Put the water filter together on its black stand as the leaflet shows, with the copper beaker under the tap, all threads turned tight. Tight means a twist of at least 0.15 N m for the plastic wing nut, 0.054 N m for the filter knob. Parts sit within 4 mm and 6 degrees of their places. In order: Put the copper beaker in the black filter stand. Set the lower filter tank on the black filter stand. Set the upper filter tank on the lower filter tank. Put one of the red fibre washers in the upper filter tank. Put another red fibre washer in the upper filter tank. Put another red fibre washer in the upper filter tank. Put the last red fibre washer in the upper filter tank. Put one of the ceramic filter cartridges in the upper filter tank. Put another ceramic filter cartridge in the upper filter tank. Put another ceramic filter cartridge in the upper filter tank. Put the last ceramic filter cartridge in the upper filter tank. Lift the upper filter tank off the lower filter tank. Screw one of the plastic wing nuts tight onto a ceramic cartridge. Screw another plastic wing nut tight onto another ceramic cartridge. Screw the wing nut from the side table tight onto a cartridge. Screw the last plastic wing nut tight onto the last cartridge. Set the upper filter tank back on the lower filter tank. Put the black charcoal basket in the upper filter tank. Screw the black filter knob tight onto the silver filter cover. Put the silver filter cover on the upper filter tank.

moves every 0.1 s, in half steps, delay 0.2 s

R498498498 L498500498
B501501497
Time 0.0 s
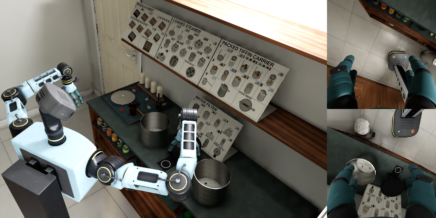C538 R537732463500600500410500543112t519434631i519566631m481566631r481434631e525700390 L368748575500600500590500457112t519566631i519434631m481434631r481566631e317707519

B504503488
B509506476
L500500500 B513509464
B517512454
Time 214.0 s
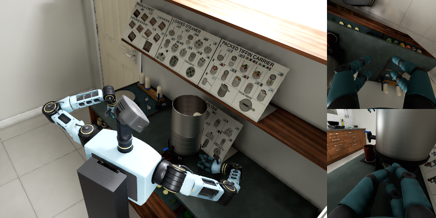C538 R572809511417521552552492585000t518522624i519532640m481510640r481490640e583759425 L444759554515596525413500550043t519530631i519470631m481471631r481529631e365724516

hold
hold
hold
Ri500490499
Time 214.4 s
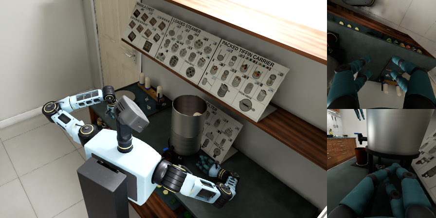C538 R572812514423510562562492578000t518522624i519532639m481510640r481490640e579765425 L444759554515596525413500550043t519530631i519470631m481471631r481529631e365724516

R498498498
Rt500507495i500489499m500508500
Rt500508495i500487500
Rt500509495i500486500m500508500
Rt500509494i500485500m500508500
Rt500510494i500484500m500508499
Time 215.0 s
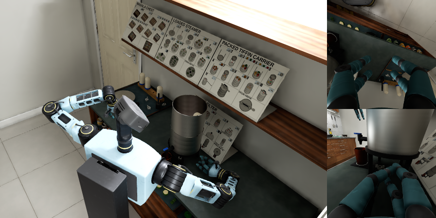C538 R572812513423510563562491578000t518523624i519532639m481515640r481490640e579765425 L444759554515596525413500550043t519530631i519470631m481471631r481529631e365724517

Ri500483500m500508499
Rt500510493i500482499m500508499
Rt500510492i500481499m500508499
Rm500508498
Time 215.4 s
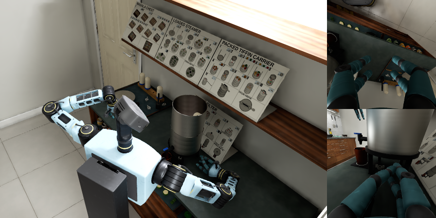C538 R572812513423510563562491578000t518524626i519534640m481523639r481490640e579765425 L444759554515596525413500550043t519530631i519470631m481471631r481529631e365724517

Rt500511492m500508498
Ri500480499m500507498
Rm500507497
Rm500507497
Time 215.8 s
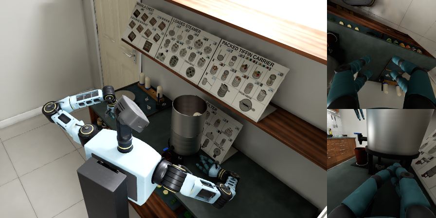C538 R572812513423510563562491578000t518524626i519534641m481532637r481490640e579765425 L444759554515596525413500550043t519530631i519470631m481471631r481529631e365724516

Rm500506497
R498498500m500502498
R492502504m500498498
R484506510500502500500m500496498
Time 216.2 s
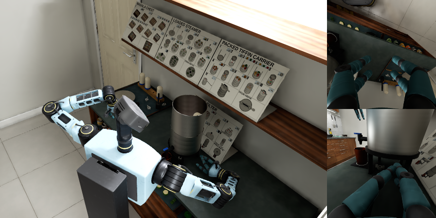C538 R572812514423510563562491578000t518524626i519535641m481540634r481490640e579765425 L444759554515596525413500550043t519530631i519470631m481471631r481529631e365724516

R472512517502506500500m500495498
R459518525502508498500
R453520531502508498500
R449520533502508498500
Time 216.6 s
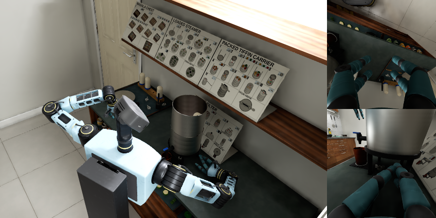C538 R570813515423510563563491577000t518524626i519535641m481537632r481490640e579766425 L444759554515596525413500550043t519530631i519470631m481471631r481529631e365724517

R453516533
R457512531
R463508531500504500500
R465504531500502500500
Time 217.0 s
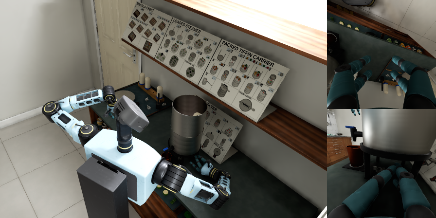C538 R562817521426509567566490574000t518524626i519535641m481535631r481490640e577769426 L444759554515596526413500550043t519530631i519470631m481471631r481529631e365724517

R467502529
R467500527
R473500521
R480500515
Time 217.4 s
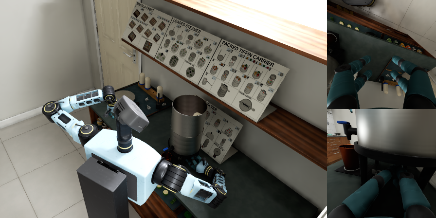C538 R556818526427509568567490574000t518524626i519535641m481535631r481490640e575771429 L444759554515596525413500550043t519530631i519470631m481471631r481529631e365724517

hold
hold
hold
R500498498
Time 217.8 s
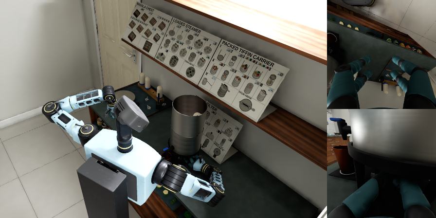C538 R552818530427509568567490574000t518524626i519535641m481535631r481490640e573772431 L444759554515596525413500550043t519530631i519470631m481471631r481529631e365724516

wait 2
R498498500
R496498502
R492500506
R490500508
R488500508
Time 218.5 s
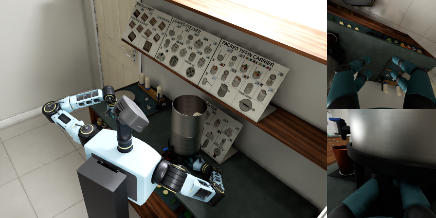C538 R552818530427509568567490574000t518524626i519535641m481535631r481490640e573772431 L444759554515596525413500550043t519530631i519470631m481471631r481529631e365724516

R488498508
R490498508
R490498508
R490500508
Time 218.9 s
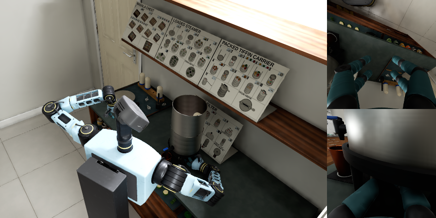C538 R550818532427509568567490574000t518524626i519535641m481535631r481490640e573772432 L444759554515596525413500550043t519530631i519470631m481471631r481529631e365724516

R490500508
R490500508
R490500508
R490500506
